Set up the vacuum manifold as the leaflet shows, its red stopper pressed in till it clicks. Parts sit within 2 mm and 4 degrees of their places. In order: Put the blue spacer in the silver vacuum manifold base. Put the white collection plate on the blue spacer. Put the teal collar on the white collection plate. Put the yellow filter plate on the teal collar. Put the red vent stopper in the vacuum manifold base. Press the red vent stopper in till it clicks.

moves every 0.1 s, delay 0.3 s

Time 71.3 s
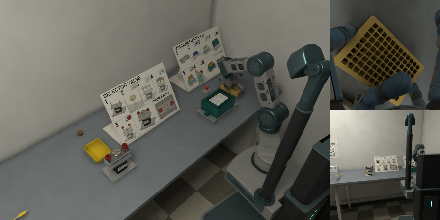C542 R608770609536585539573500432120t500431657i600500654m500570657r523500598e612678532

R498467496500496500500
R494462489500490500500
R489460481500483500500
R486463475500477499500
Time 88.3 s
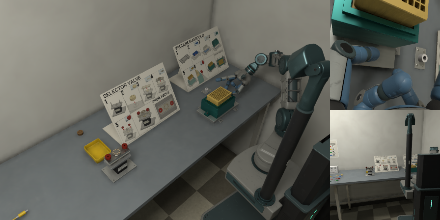C542 R597763588437576485477500597036t500475656i626500636m500530658r523500598e654686543

R502485501502500496500t500490506
R504472500503500494500
R507462501503500490500t500503499
R508461503503499486500t500508496e489490492
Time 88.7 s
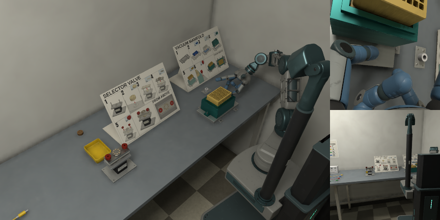C542 R598762589438577485478501597042t500469660i626500636m500530658r523500598e653685542

R509464503504499484500t500508496e486492496
R510469502504500484500t500505497e481492500
R507477502503500487500e475492502
R504485502502500491500e474493502
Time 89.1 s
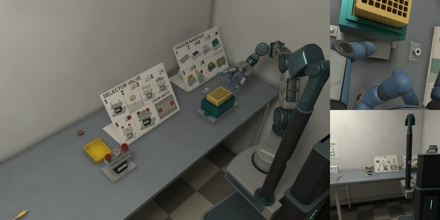C542 R601747590451587489477500597041t500470659i626500636m500530658r523500598e649680538

R502493500500500495500e483496501
Re493499501
hold
hold
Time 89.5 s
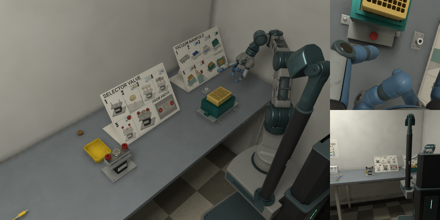C542 R604738591466594493478499597038t500474657i626500636m500530658r523500598e640677538

hold
hold
Rt500497501i498500501m500503501r499500507
Rt500481506i491500508m500518505r483500537
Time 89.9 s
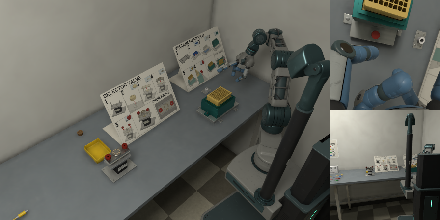C542 R604738591467594492478500597038t500474657i626500636m500530658r523500598e640677539

Rt500460506i480500516m500541505r441500562
Rt500446501i472500519m500553500r396500554
Rt500451495i474500515m500548495r403500530
Rr428500503
Rt500486496r464500494
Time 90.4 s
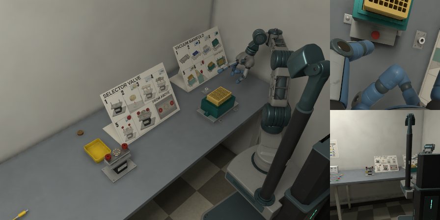C542 R604738591467594492477500597088t500447664i615500646m500554663r498500644e640677539

Rt500496498r484500495
hold
hold
hold
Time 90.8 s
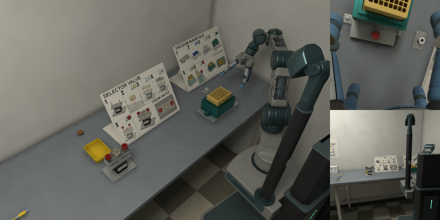C542 R604738591467594492478500597161t500407658i594500657m500592658r410500659e640677539

hold
hold
hold
hold
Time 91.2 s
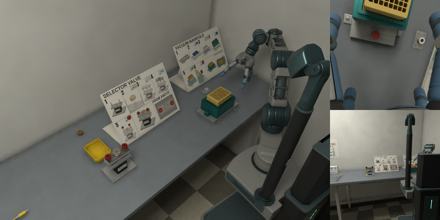C542 R604738591467594492478500597161t500407657i593500657m500593658r407500657e640677539

hold
hold
hold
hold
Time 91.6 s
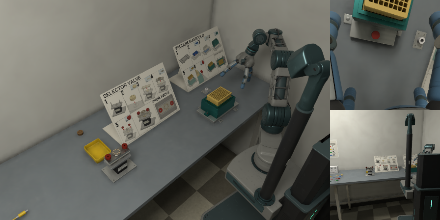C542 R604738591467594492478500597161t500407657i593500657m500593658r407500657e640677539

hold
hold
hold
hold
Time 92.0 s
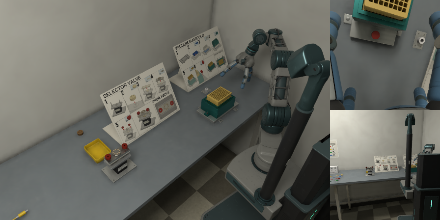C542 R604738591467594492478500597161t500407657i593500657m500593658r407500657e640677539

done
